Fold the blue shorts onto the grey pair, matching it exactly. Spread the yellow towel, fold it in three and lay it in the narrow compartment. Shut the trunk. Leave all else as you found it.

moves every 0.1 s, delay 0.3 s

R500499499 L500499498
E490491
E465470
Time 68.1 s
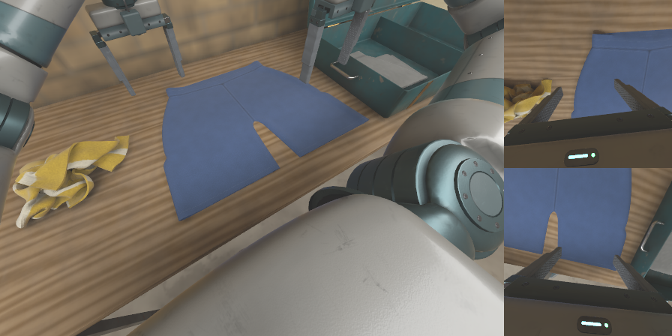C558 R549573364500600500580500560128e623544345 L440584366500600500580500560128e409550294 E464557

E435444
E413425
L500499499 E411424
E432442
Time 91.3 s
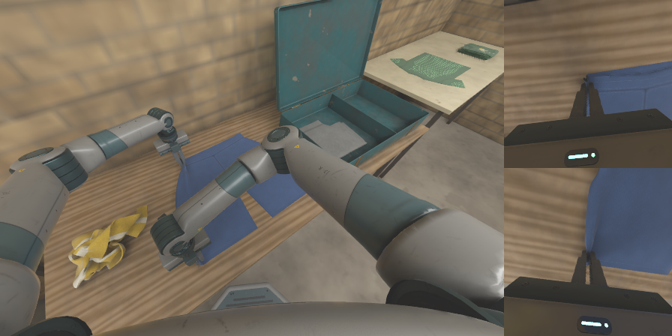C553 R459682286502600502582497558008e526594330 L423682389502600502582497557006e390593311 E495552

R505496502 L502499500
R505496502
R504496500 L502498500
R504493501 L502497500
R506489503 L503494500
R509485505499501500500 L504492501500500501500
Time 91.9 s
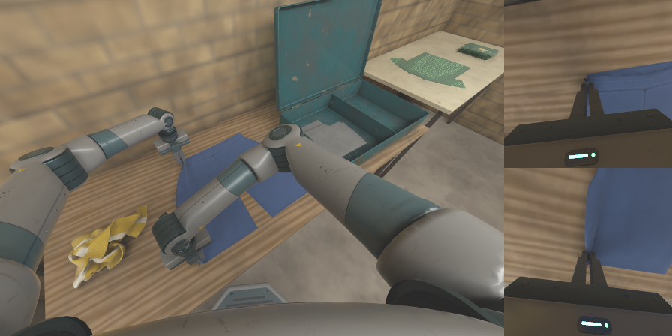C553 R460681286502600502582497558008e527593331 L423682389502600501582497557006e390593311 E495552

R511482506 L505490501
R513479507499500501500 L505489501499500501500
R514477508 L505488501
R515475509 L505487502499500501500
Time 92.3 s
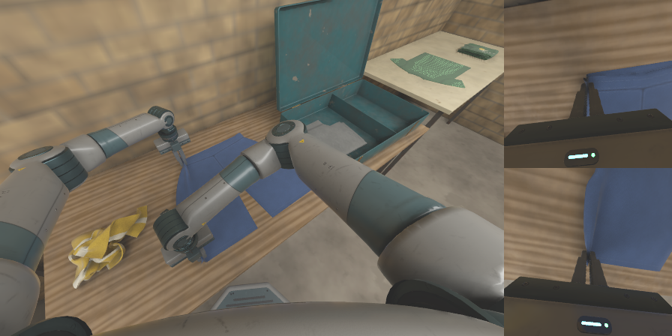C553 R462678287502600501582498557008e529591332 L424681389502600502582498557006e391592311 E495552

R516474510499500500500 L506487503
R518474510 L506487503
R519472511 L507486503500500501500
R520472512 L507486504
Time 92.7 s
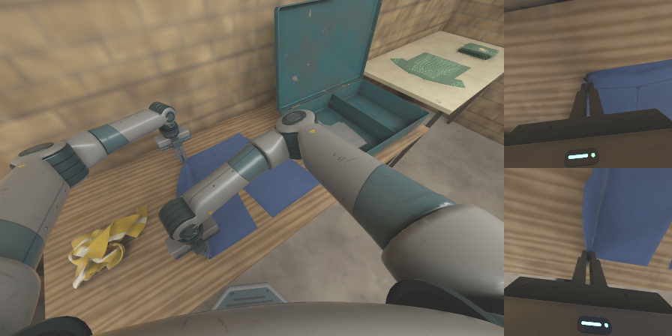C553 R466670290501600501582499557008e534586336 L425677390501600500582499557006e391591313 E495552

R520471513 L508485504
R520471512 L507486504
R521472513500500500500 L508486504
R521472513 L508486504
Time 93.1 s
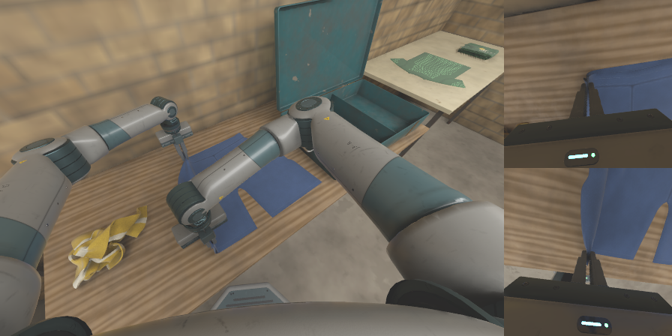C553 R472661294501600500582500557008e541579339 L427673391500600500582500557006e393589314 E495552

R522473513 L508486504
R521474513 L508487504
R520475512 L508487504
R519477512 L508488504
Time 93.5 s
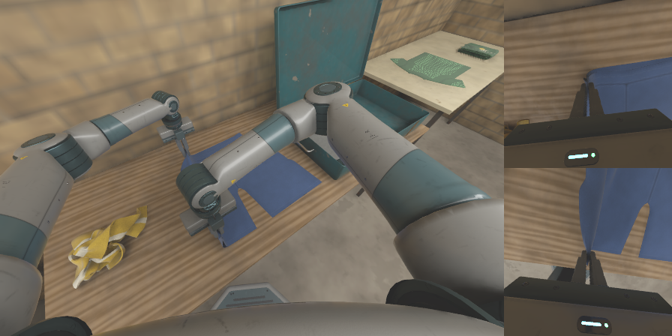C553 R479652299500600500582500557008e549572342 L430669393500600500582500557006e394587316 E495552

R519478511 L507488503
R518480510 L506490503
R516482509 L506491502
R514484508 L506492502
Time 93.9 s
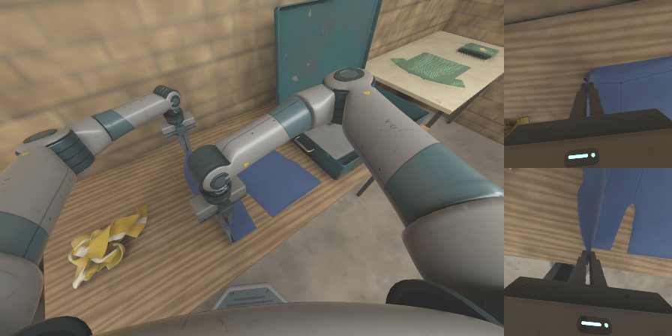C553 R485644303500600500582500557008e557565344 L432665394500600500582500557006e396585317 E495552

R512486508 L505492502
R511488506 L505493502
R509490504 L504494502
R506493502
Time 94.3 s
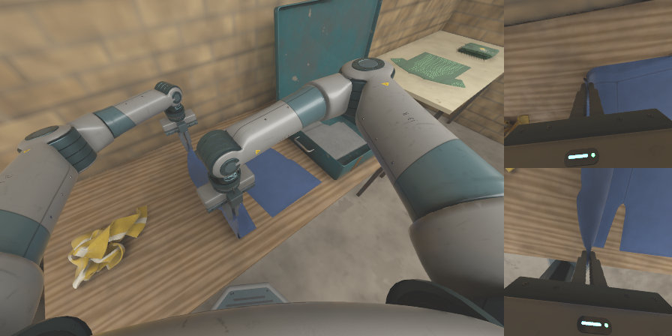C553 R490638307500600500582500557008e564560344 L434662396500600500582500557006e397584318 E495552

hold
hold
hold
hold
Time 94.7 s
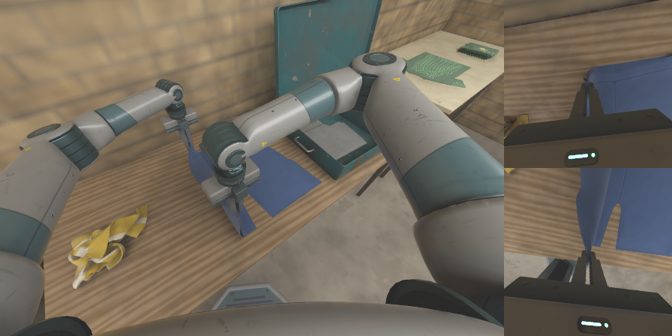C553 R493635309500600500582500557008e568557344 L435661396500600500582500557006e398583319 E495552

hold
hold
hold
hold
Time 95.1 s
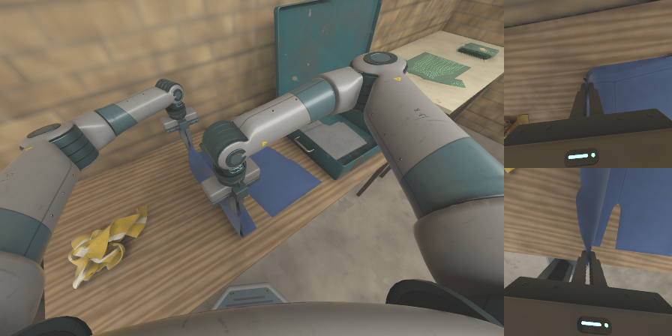C553 R493635309501600500582500557008e568557344 L435661396500600500582500557006e399583319 E495552

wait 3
B501499500
B505492500
B511480500
L503499500 B519466500
B525456500
B529449500
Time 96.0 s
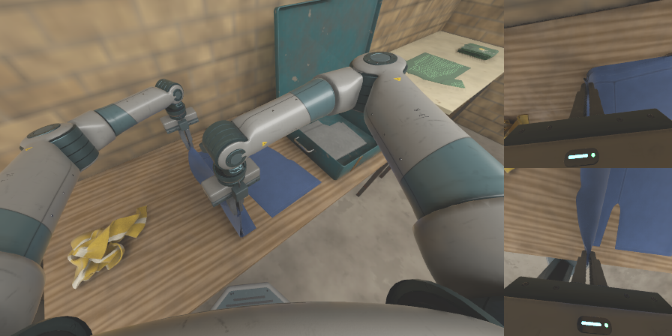C552 R494635309501600500582499557008e571557346 L435661397500600500582499557006e402583321 E495552

B530446500
B530447500
B528451500
B524458500
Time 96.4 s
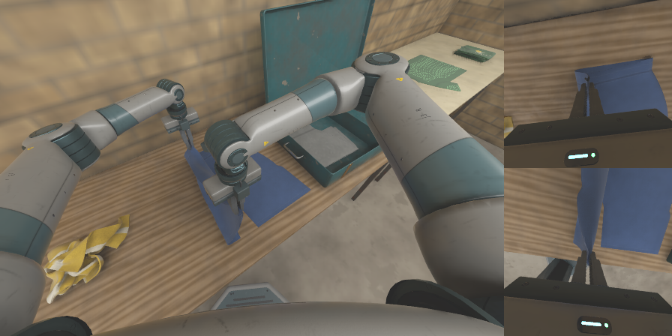C553 R494635309501600500582500557008e569557344 L435661397500600500582500557006e399583320 E495552

B518468500
B511480500
hold
hold
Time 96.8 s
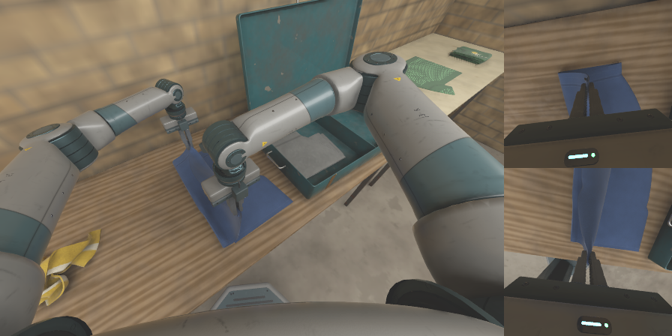C553 R493635308500600500582500557008e569557344 L434661396500600500582500557006e399583319 E495552

hold
hold
hold
hold
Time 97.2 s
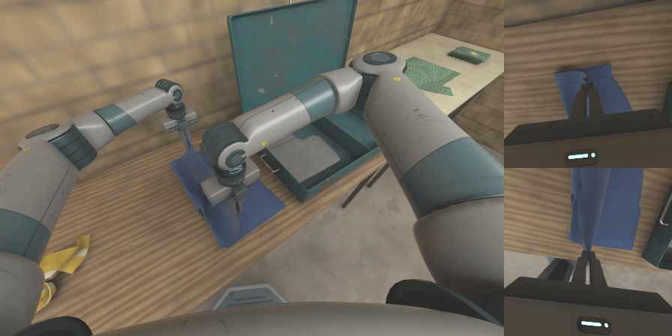C553 R492635308500600500582500557008e567557344 L434661396500600500582500557006e397583319 E495552

hold
hold
hold
hold
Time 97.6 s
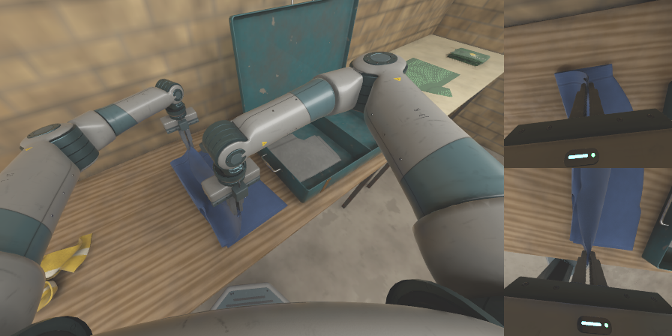C553 R493635309501600500582500557008e568557344 L435661396500600500582500557006e398583319 E495552

hold
hold
hold
hold
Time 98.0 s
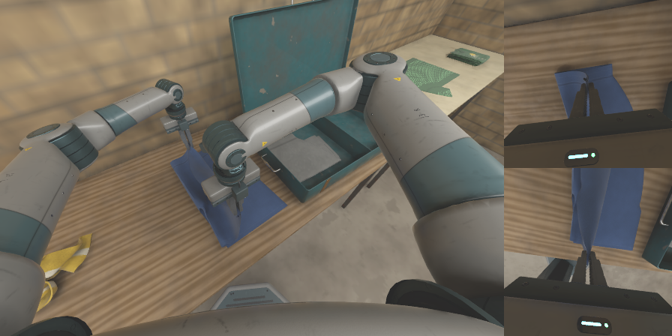C553 R493635309501600500582500557008e568557344 L435661396500600500582500557006e399583319 E495552

R504501501 L501500499
R508504504 L502501500
R512508507 L503503501
R515510509 L504504502
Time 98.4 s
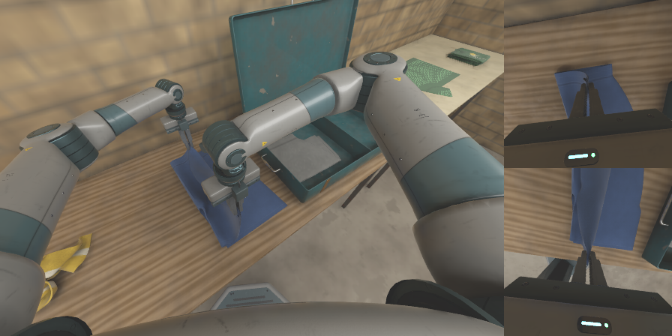C553 R493635309501600500582500557008e568557344 L435661396500600500582500557006e398583319 E495552

R518512511 L505505502
R520514513 L505506502
R522517514 L506507502
R523520515 L506509503
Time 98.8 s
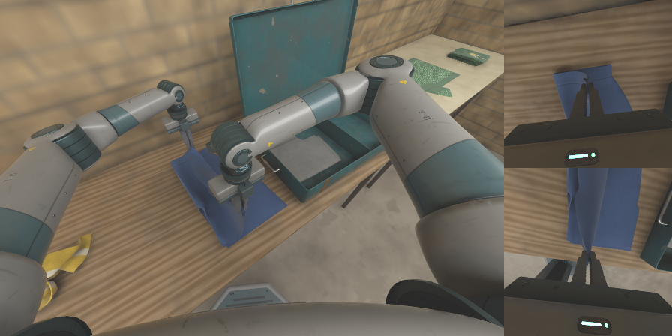C553 R497638311501600500582500557008e572559344 L435662397500600500582500557006e400584320 E495552

R524522516 L506510503
R525524517 L506510504
R525525517 L506511504
R525527517501500501500 L507511504
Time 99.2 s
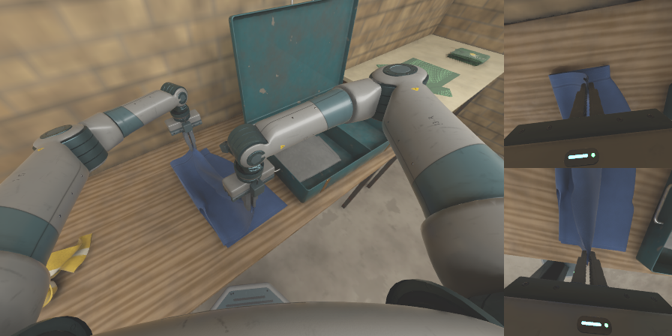C553 R504644316501600499582500557008e581562343 L437665398500600500582500557006e402585321 E495552

R525529516 L506511503
R524530516 L507511503
R523530515 L506511503
R522530514 L505511503
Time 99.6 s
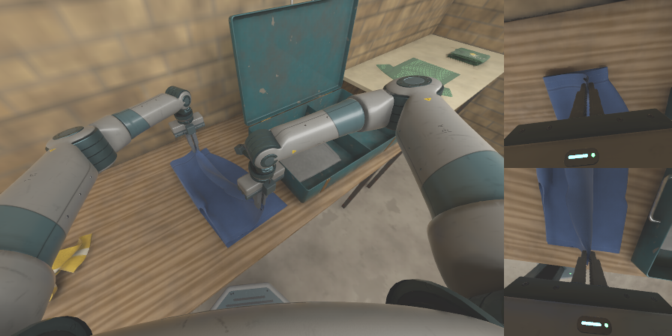C553 R512653322500600500582500557008e591567340 L439669400500600500582500557006e406587322 E495552

R520530513 L505511503
R518530512 L505510503
R516528511e509510494 L504510502
R514526509e507509495 L504509502
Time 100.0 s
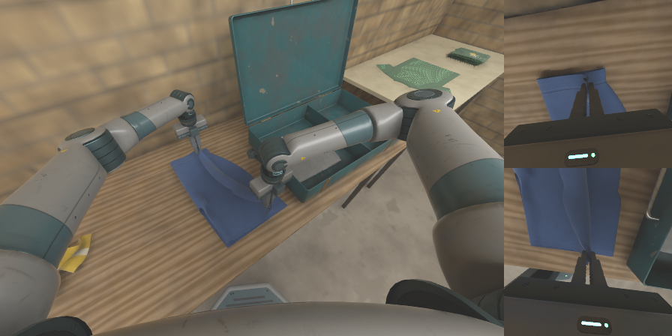C553 R519663328500600500582500557008e600573337 L441674401500600500582500557006e411589323 E495552

R512523507e506510495 L503508501
R511521506 L503506501
R509517505 L502504500
R507514504 L502503500
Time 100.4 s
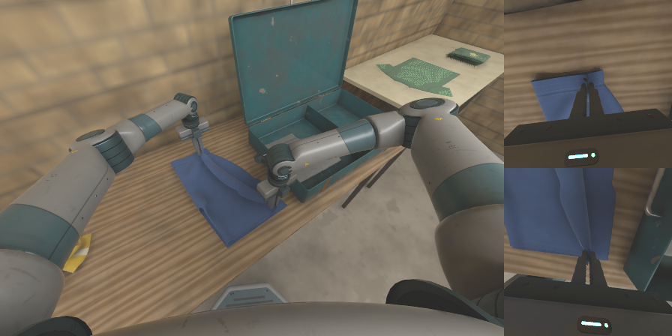C553 R524673332500600500582500557008e604577334 L442677403500600500582500557006e415590323 E495552

R504508502
hold
hold
L500499499
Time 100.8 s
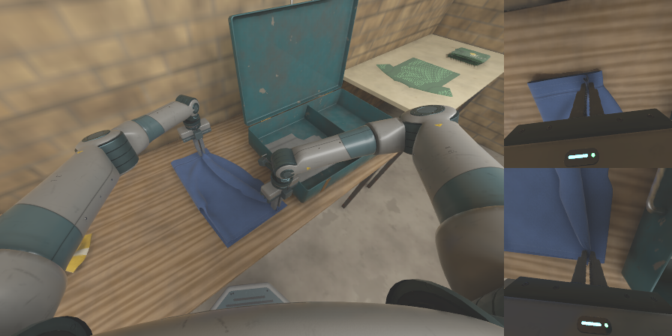C553 R527679334500600500582500557008e606580332 L443679403500600500582500557006e417591324 E495552

hold
hold
hold
hold
R498499499 L498499498
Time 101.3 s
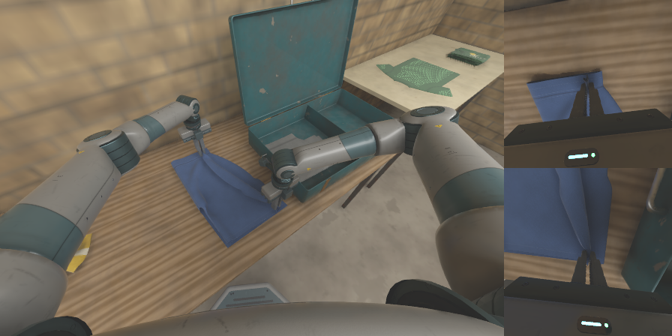C553 R528680334500600500582500557008e607580332 L443679403500600500582500557006e418592324 E495552

hold
hold
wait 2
R501500498 L501499499
R502500496 L503499500
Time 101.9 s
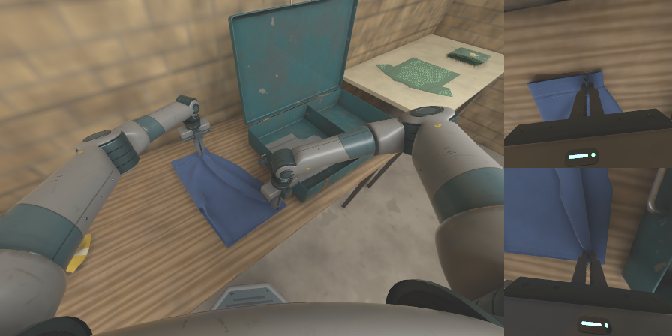C553 R527680334500600500582500557008e606580332 L443680403500600500582500557006e417592324 E495552

R502500495500500499500 L504500501
R503500495500500499515 L505499501500501500504
R503500496 L505499501
R503500499 L505499501500500500509
R503499500500500500495 L505499501
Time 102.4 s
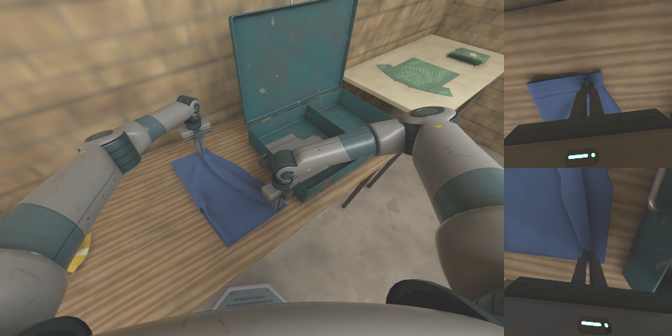C553 R528680333500600500582500557020e606581332 L444680404500600500582500557010e419592324 E495552

R503499501500500500504 L504499501500500500510
R504499501 L504498501
R504499502500500500518 L504498500500500500510
R504499502 L504498500
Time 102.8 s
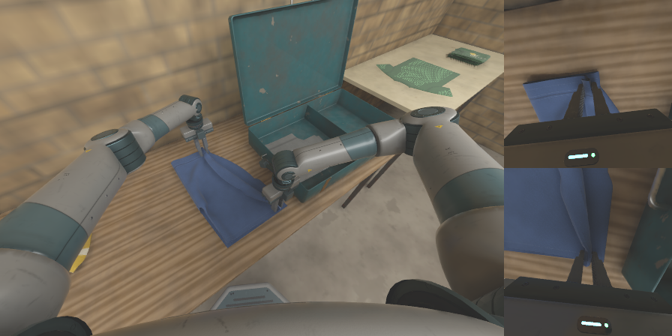C553 R529680333500600500582500557018e607581332 L445680405500600500582500557029e421591325 E495552

R503499502 L504499500
R504498503501500498500 L506498502502500498500
R506498504502500497500 L508497504503500497500
R508497505503500496500 L509497505503500496500
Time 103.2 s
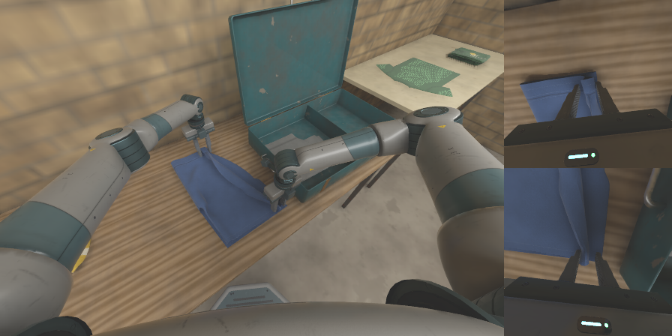C553 R530680334500600500582500557036e608580331 L446680405500600499582500557039e424591325 E495552

R509497505504500495500 L509497505503500495500
R509497505504500495500 L510497505503500495500
R509498505504500495500 L510497505504500495500
R509498505503500495500 L510497505504500495500
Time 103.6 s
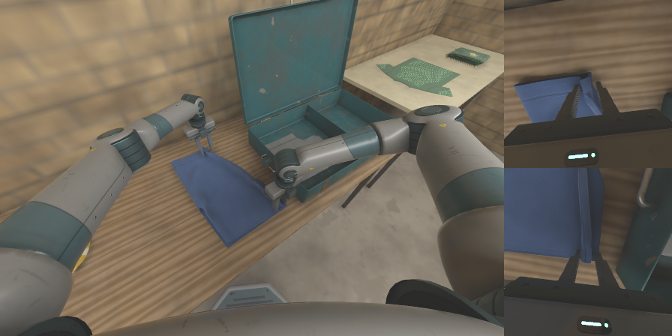C553 R532680335503600502582496557036e608579332 L449679407503600502582496557039e425591326 E495552

R509498505503500495500 L510497505504500495500
R509497505503500495500 L510497505504500495500
R508496505504500495500 L510496505504500495500
R506492504503500496500 L508492503
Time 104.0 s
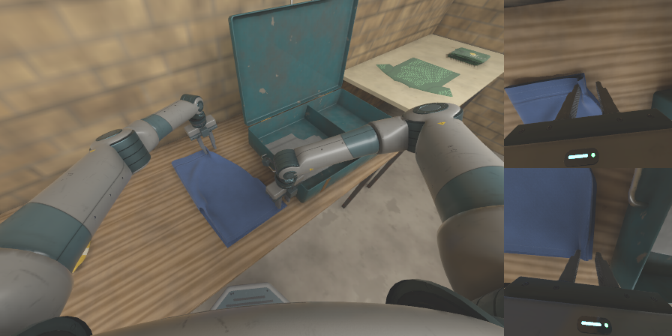C553 R535679337509599506581489557036e607578332 L453679410509599506582489557039e424592325 E495552

R503488502 L506488502
R502485500 L504484501
R501484499 L503483500
R501484499 L503483500e503489504
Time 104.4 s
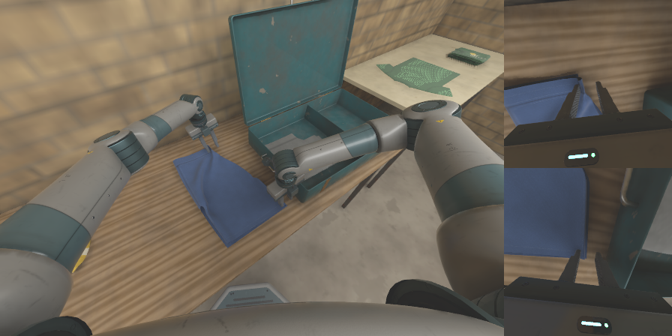C553 R538678339514599510581483556036e606577333 L456678412514599510581483556039e423593325 E495552

R500484500 L503483500
R500484500 L503483501
R500485499 L502484500
R500489499 L502488499
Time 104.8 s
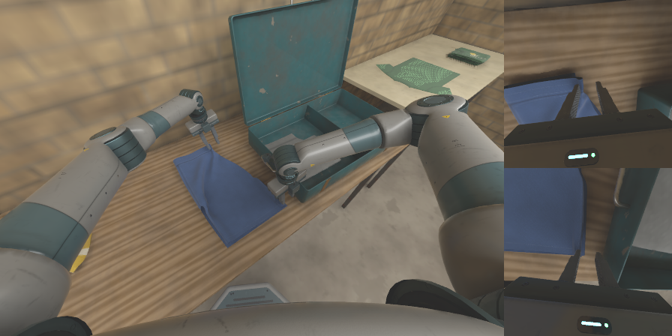C553 R538672339514598510581482556036e607573333 L457672413514599510581483556039e422589326 E495552

R500493499
hold
hold
hold
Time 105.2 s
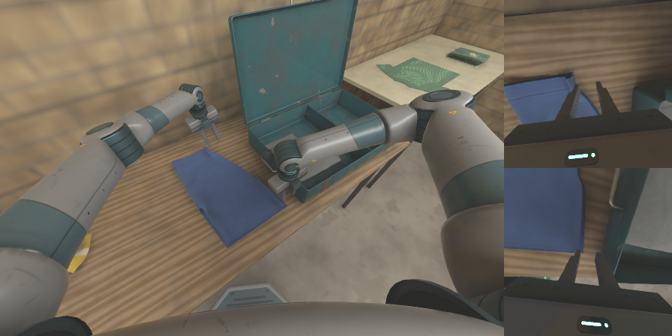C553 R538668339514598510581482556036e608571334 L458668413514599510581483556039e421587326 E495552

R496496500500503501505 L498495492500503500505
R493492501500506501504 L497492485500506501504
R489489502499510502500 L494489479499510502500
R487488502499511502500 L494488475499511502500
R485487503499513503500 L494487473499513502500
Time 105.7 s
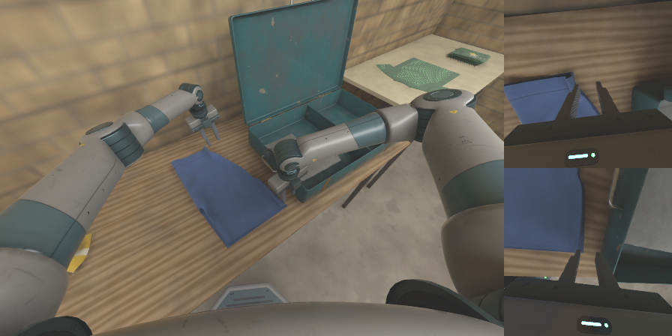C553 R538668339514598510581483556040e608571334 L458668413514599510581483556041e421587326 E495552

R485487503500514503505 L494487471499514503504
R483487504500515504500 L494487469499515503500
R482488504500515504504 L494487468499516503503e477495493
R481489505499516504500 L494488466499517503500e477493493
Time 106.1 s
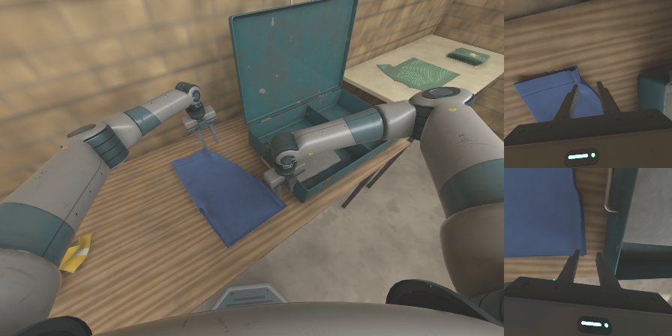C553 R534664341513599507589486544040e605570335 L456664404512599508589486544046e409587323 E495552

R481489506499518504503 L494489465498518504503
R480490506499519504500 L494490464498518504500
R480491507499519504504 L495491463498519504503
R479493508499519505500 L495493462498519504500
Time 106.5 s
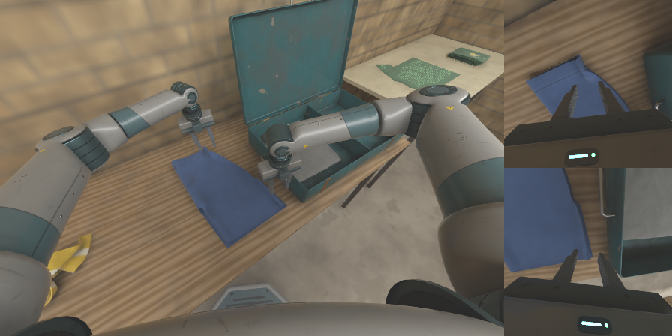C553 R529660342510599505595489530049e603570336 L454660396510599506595489529050e402585320 E495552

R479494510499520505504 L497494462498520504503
R480495510500521505500 L498496463498521505500
R480496511500521505500e490504503 L499496463499521504503
R481499511500521503500e487503504 L500498464499521503500
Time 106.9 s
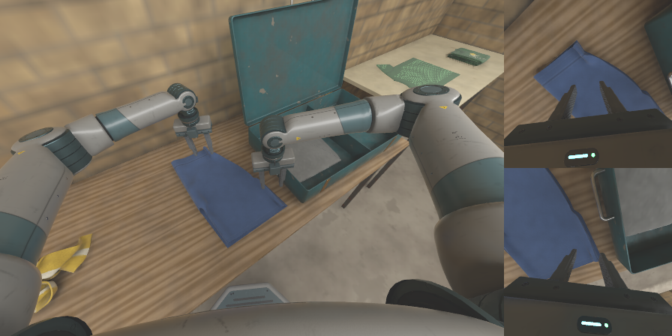C553 R522658345506600501600494508056e600570337 L452658384506600503600494508056e394584317 E495552

R481501512500521502505 L500500464499521502500
R481503513500521501500 L501503465499522501500
R482505513500521501500 L502506466499521500504e489502492
R483508513500521500500 L503508467499521500500e489502492
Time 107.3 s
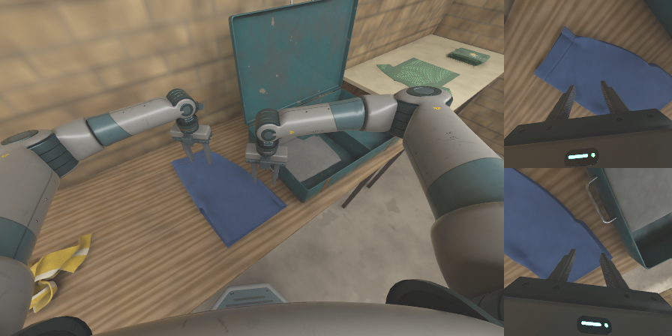C553 R515657349501600500599499483060e597572338 L452656372501600501599499483062e388583314 E495552

R483509513501521500504 L504510468499520500500e491503493
R484511513501520500500 L504511469500520500500
R484512513501519500500 L505513470500519500504
R486514512501518500500 L505514472500518500500
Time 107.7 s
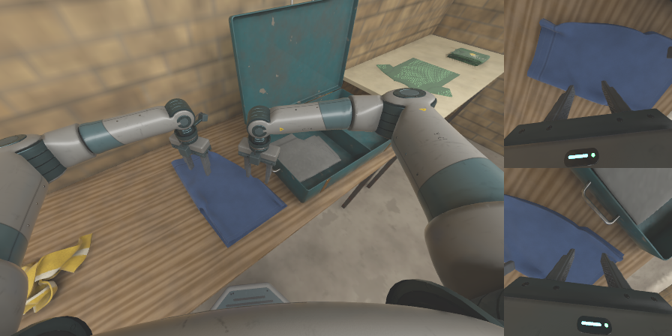C553 R509658353500600499592499460065e591574339 L453658360500600500591500460066e384583310 E495552

R486515512501517501504 L505514474500517500500
R488515512501516501500 L505515476499516500500
R488515511500515501500 L506515477499516500503
R489515510500514500500 L506515479500515500500
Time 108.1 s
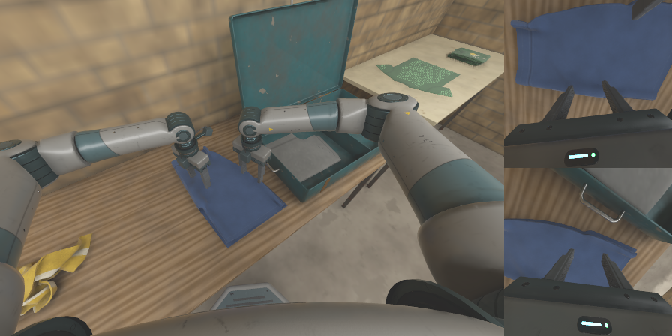C553 R503662358501600499580499440069e584577340 L454662351500600500580500440070e381585308 E495552

R491514510501513500500 L506514481500513500500
R492513509501512500500 L505513483500512500500
R493512507501510500505 L505511486500510500500
R495508504500507500500 L504508490
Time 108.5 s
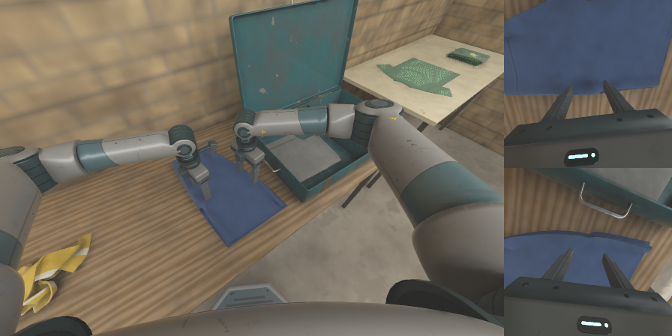C553 R499668363500600499566499425073e578582340 L456668342500600500566500425073e380588306 E495552

R498503502500503500497 L503503494500503500504
hold
L501499499
R501499499
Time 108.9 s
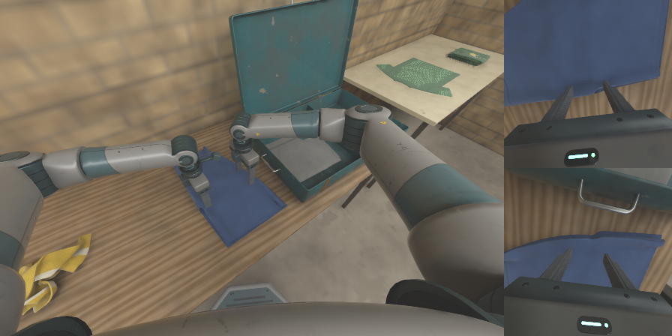C553 R496672365500600499558499418078e575585340 L457672338500600500558500418073e380590305 E495552

hold
hold
L501499499500500500503
hold
L501499499500500500494
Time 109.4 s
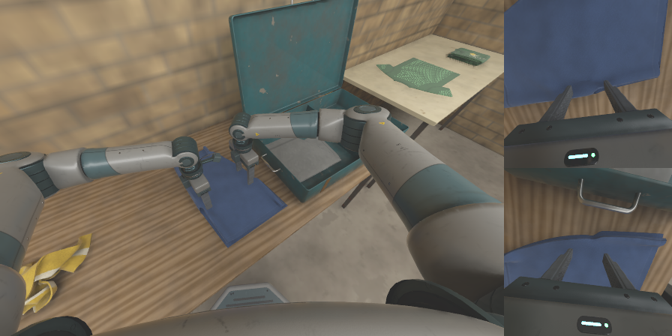C553 R496672365500600500557499418075e575585340 L457672338500600500557500418077e380590305 E495552

L500499499
hold
hold
hold
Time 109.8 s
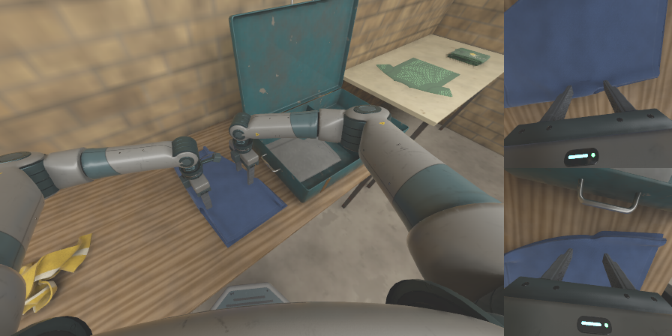C553 R496672365500600500557499418075e575585340 L457672338500600500557499418074e380590305 E495552

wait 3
R501501499 L501501499
R501506499 L501505499
R501511499 L501510499
R501514499 L501513499
R501516499 L501514499
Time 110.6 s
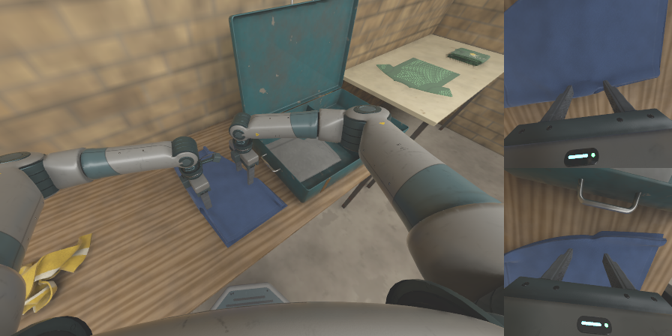C553 R496673365500600500557499418075e575585340 L457673338500600500557500418074e380590305 E495552

R501516499 L500514499
R501515499 L500513499
R500514500 L500512499
R500512499 L501508499
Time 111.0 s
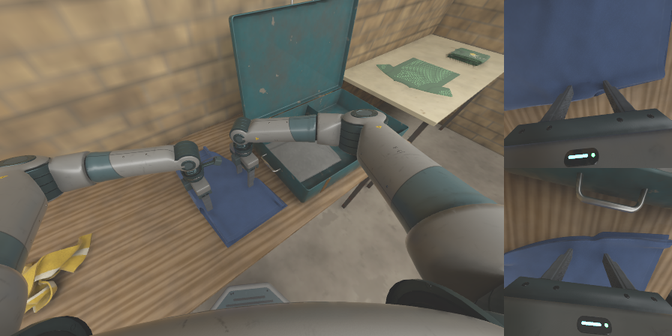C553 R497678365500600499557499418075e574587339 L457677338500600499557499418074e381592305 E495552

R500509499 L501502499
R500508499
R500507499 L500500500
R500505499 L500502500
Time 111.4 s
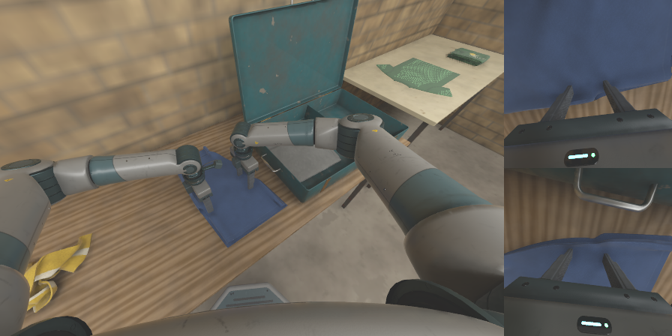C553 R497682366500600500557500418075e573590339 L457681338500600500557500418074e382595304 E495552

R500504499 L500503500
L500503500
R500503499 L500502500
L500502500
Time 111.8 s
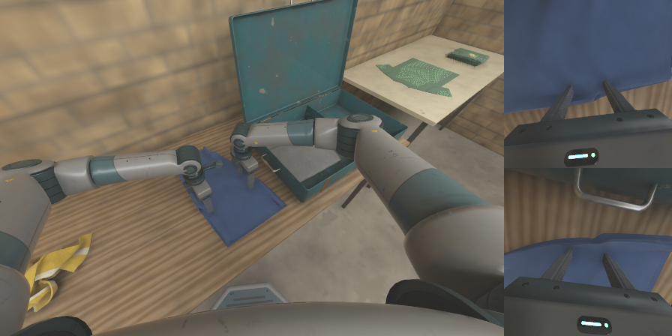C553 R496682366500600500557500418075e573590339 L457681339500600500557500418074e382595305 E495552

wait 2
R500503499500500500491 L500501500500500500492
hold
L500502499
R501503498
